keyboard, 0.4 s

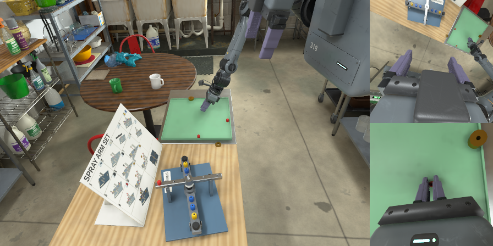R 40 811 1130, -50 86 3, 8 1 100, 14. L 163 233 586, -17 98 11, -13 -13 98, 94. Base. Camera 1687, -5 63 78, 100 8 0

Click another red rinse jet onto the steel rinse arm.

R> a10 r36 s38 q2 x14
